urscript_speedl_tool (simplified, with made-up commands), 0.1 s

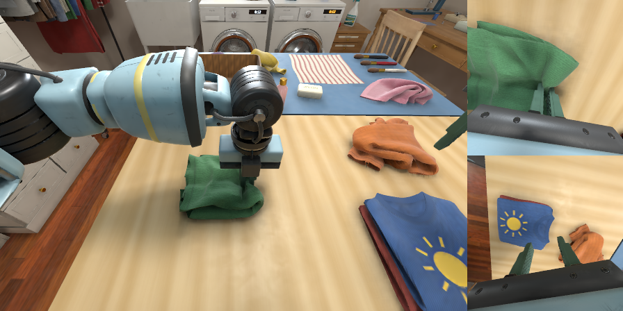R 327 194 175, 0 100 0, -41 0 91, 48. L 30 354 241, 0 100 0, 100 0 -1, 8. Base. Camera 1174, 0 74 67, 100 0 0

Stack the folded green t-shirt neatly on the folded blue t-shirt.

right: speedl(in_tool([0.000, 0.000, 0.000, 0.00, 0.00, 0.00]), a=5)
right: rq_move(143)
left: speedl(in_tool([0.000, 0.000, -0.050, 0.00, 0.00, 0.00]), a=5)
left: rq_move(246)
set_base([0.000, 0.000, 0.00])
